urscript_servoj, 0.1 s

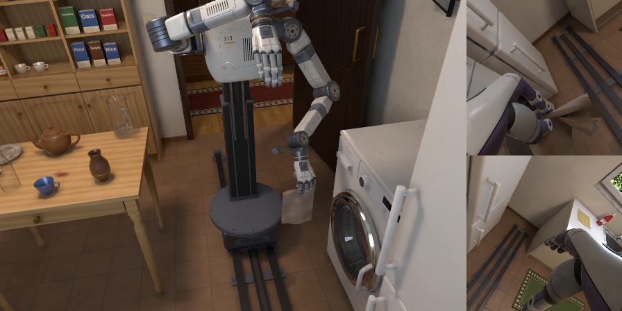R joints 110 12 -80 83 -108 94 -112, 591 25 1299, 0 0 -100, 100 0 0, 96, tips 15 -12 123, 21 106 124, 4 106 125, -13 107 122, -28 104 102. L joints 8 33 -48 96 -3 -54 59, 456 175 709, -1 -1 -100, -100 -2 1, 0, tips 15 -31 123, 21 -47 125, 3 -46 125, -13 -46 122, -27 -49 109. Torso joints 782. Base. Camera 1537 -205 1678, -82 8 -56, 15 99 -7
servoj([1.9115, 0.2180, -1.3908, 1.4407, -1.8809, 1.6388, -1.9567]) # right
rq_move(0) # right
set_thumb([0.015, -0.012, 0.123]) # right
set_index([0.021, 0.106, 0.124]) # right
set_middle([0.004, 0.106, 0.125]) # right
set_ring([-0.013, 0.107, 0.122]) # right
set_little([-0.028, 0.104, 0.102]) # right
servoj([0.1361, 0.5687, -0.8342, 1.6698, -0.0563, -0.9379, 1.0243]) # left
rq_move(254) # left
set_thumb([0.015, -0.031, 0.123]) # left
set_index([0.021, -0.047, 0.125]) # left
set_middle([0.003, -0.046, 0.125]) # left
set_ring([-0.013, -0.046, 0.122]) # left
set_little([-0.027, -0.049, 0.109]) # left
set_torso([0.782])
set_base([0.000, 0.000, 0.0000])

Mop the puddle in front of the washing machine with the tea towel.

servoj([0.0821, 0.5158, -0.8569, 1.5278, -0.1813, -0.8128, 1.1064]) # left
rq_move(255) # left
set_thumb([0.019, -0.065, 0.108]) # left
set_index([0.019, -0.028, 0.115]) # left
set_middle([0.005, -0.037, 0.119]) # left
set_base([0.000, 0.000, -0.0002])
